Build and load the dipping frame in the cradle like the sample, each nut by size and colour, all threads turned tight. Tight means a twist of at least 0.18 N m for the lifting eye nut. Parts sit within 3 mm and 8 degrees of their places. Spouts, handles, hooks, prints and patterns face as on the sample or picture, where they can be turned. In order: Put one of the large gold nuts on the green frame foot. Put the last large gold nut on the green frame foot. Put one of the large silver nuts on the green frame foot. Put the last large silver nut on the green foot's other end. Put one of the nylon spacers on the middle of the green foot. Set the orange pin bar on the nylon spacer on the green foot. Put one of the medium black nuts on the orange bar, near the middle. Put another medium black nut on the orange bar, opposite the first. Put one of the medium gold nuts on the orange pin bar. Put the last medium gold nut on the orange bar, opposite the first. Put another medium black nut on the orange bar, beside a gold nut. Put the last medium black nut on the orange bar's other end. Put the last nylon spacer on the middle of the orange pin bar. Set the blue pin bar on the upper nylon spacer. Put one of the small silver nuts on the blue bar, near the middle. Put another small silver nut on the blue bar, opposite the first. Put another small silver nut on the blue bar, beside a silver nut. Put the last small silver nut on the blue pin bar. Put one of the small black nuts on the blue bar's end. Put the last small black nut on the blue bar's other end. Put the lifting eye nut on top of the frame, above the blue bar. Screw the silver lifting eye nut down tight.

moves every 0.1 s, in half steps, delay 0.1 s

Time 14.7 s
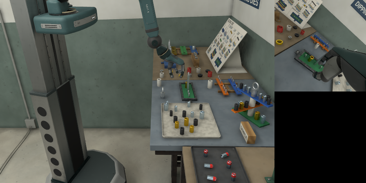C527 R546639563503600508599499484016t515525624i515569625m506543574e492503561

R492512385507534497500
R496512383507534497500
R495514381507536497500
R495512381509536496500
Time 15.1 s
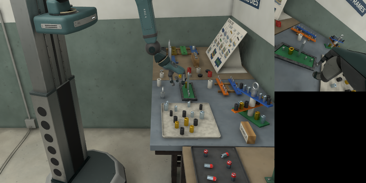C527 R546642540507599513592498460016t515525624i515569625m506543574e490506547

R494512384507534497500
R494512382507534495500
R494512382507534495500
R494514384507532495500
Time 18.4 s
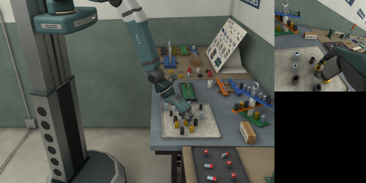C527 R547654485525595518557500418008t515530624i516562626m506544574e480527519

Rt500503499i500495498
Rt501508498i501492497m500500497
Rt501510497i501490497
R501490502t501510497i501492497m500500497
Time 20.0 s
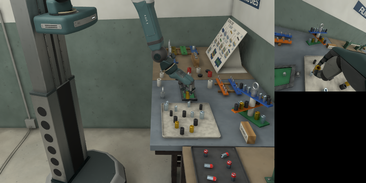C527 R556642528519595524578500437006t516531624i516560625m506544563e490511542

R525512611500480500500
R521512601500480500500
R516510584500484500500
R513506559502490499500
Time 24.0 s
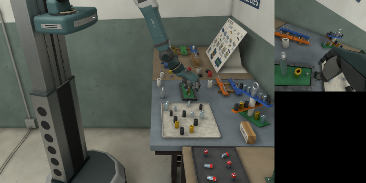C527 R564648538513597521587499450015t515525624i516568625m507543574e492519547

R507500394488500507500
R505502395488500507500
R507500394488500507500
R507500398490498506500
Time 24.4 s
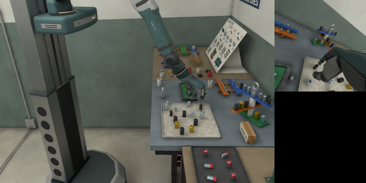C527 R565648514507599511587499450015t515525624i516568625m507543574e489524535

R505500412491498506500
R503500432493498505500
R502500456494500502500
R500500474
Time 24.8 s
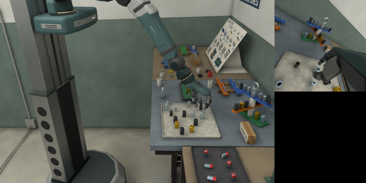C527 R566648499503600506587500451015t515525624i516568625m507543574e486528530

R499500487498500501500
hold
hold
hold
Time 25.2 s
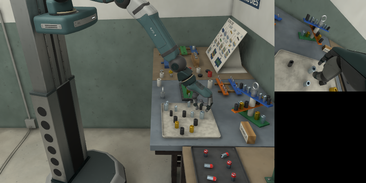C527 R566648496502600505587500451015t515525624i516568625m507543574e486529529

hold
R502514506
R504528509500498500500
R504532509
R504522505
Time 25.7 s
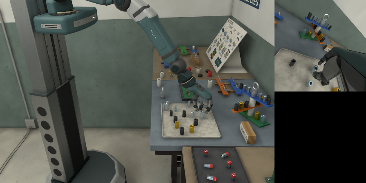C527 R567652497502600505588500452015t515525624i516568625m507543574e486534530

R501512504
R501504502
hold
hold
Rt500503500i500496500
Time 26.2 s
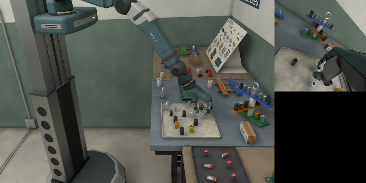C527 R567654497502600505588500452015t515525624i516568625m507543574e485536530

hold
Rt500503500i500495500
Rt500503500i500495500
Ri500495500
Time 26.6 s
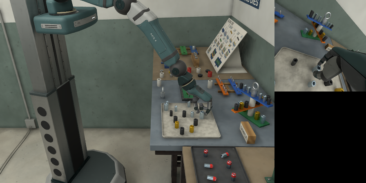C527 R567654497502600505588500452009t515529624i516563626m507543574e485536530

Rt500503501i500495500
Ri500499500
Rt500502500i500496499m500500499
Rt500506498i501492498m500500497
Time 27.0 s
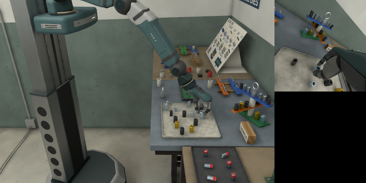C527 R567654497502600505588500452007t515530625i515562626m507543575e485536530

Rt501509496i502489496
R500498500t501509497m500500497
R499482503t501512497i502489497m500500497
R498466512500498500500m500500497
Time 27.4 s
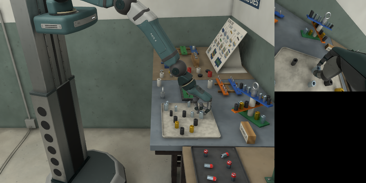C527 R567653498502600505588500452006t515530624i516559625m507543571e486534530

R497458540500494500500m500500497
R493460569500490500500t501511497m500500497
R490464594500486500500
R489472606500484500500m500500497
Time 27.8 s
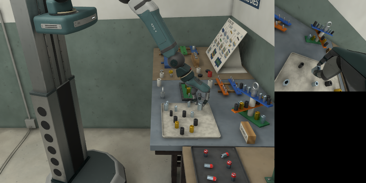C527 R566646507503600505590500456006t515531624i516560626m507543567e488525533

R487482608500482500500
R488490610501482502500m500500497
R489500612501482502500
R490508610501482502500
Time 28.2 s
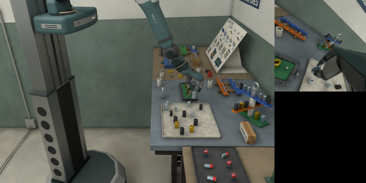C527 R563642532502600505595500470006t515531624i516560626m507544564e491514545

R492512592500484500500m500501499
R494512571500488500500
R497510546500492500500
R499506529
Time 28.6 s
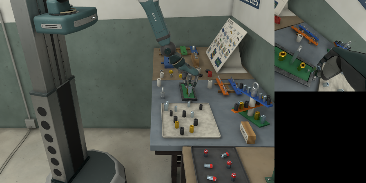C527 R562645547501600505598500479006t515531624i516560626m507544563e493514553

R499502513
hold
R499500503500500500500
hold
hold
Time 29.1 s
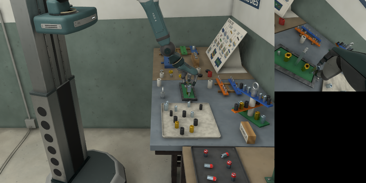C527 R562645548501600505598500479006t515531624i516560626m507544563e493514554

hold
R502504499
R504508499
R502514499
R501516497
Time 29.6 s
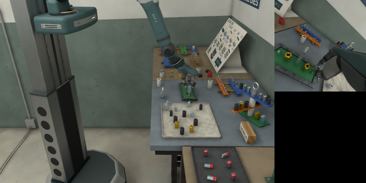C527 R562647548501600505598500479006t515531624i516560626m507544563e493516554

R499522498
R500526500
R500524500
R500516500
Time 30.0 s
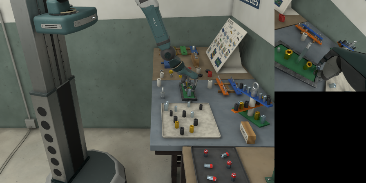C527 R562652548501600505598500479006t515531624i516560626m507544563e493521553

R500508500
R500502500
hold
Rt502511497
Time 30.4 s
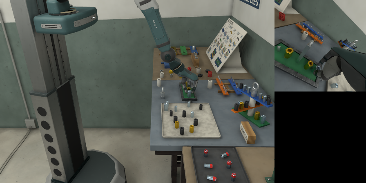C527 R562653548501600505598500479006t515531624i516560626m507544563e493522553

Rt502508498i501491497
Rt500503499i500497499
Rt500499500i500501500
R500498500t499497500i500503500
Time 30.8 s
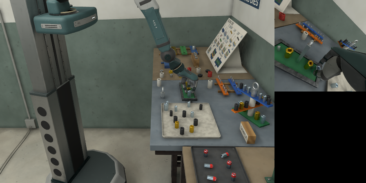C527 R562653548501600505598500479007t516530624i516560626m507544563e493522553

Rt500495500i500505500
Rt500492500i500510499m500501503
Rt500496500i499507500m500499504
Rt500499500i499504500m499499509
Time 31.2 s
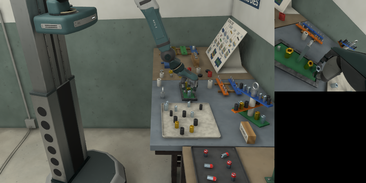C527 R562653548501600505598500479019t515523624i516569625m507545565e493522553

R500498500
R497486497i500499500m500500506
R490474491502504499500t500501500m500500502
R472472474504510499500m500500502
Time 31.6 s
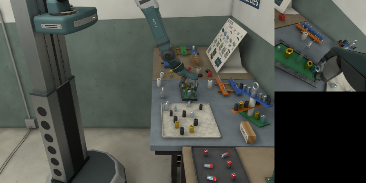C527 R561650548502600505598500478017t515524624i515570626m506543573e493519553

R452482457506518498500
R436492442508524499500
R428498434508528499500
R425500431509530496500
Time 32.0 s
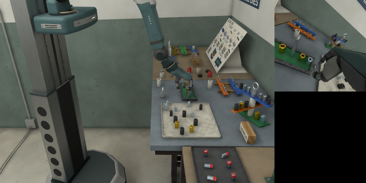C527 R552648539504599509594500466017t515525624i515569626m506543574e492514548

R422502430509530496500
R420502429509532496500
R422502428507532497500
R437502439505526496500
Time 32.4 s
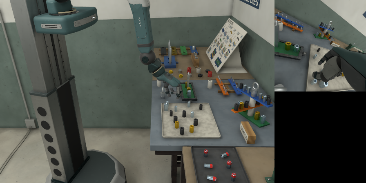C527 R534648524510598515583500444017t515525624i515569626m506543574e488510535

R451502453503520497500
R467502470504514499500
R482500481502508499500
R493500492
